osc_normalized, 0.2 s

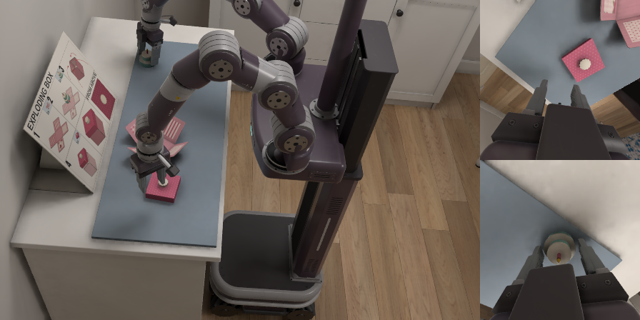R 523 -414 40, 10 11 -99, 70 -72 -1, 70. L 422 234 127, 0 0 -100, -79 -61 0, 48. Base. Camera 266 1143 1315, -6 -65 -76, -100 -2 9

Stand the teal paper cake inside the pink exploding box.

[0.000, 0.001, -0.034, 0.000, 0.000, 0.000, -0.49, 0.000, 0.000, 0.000, 0.000, 0.000, 0.000, -0.02, 0.000, 0.000, 0.000]
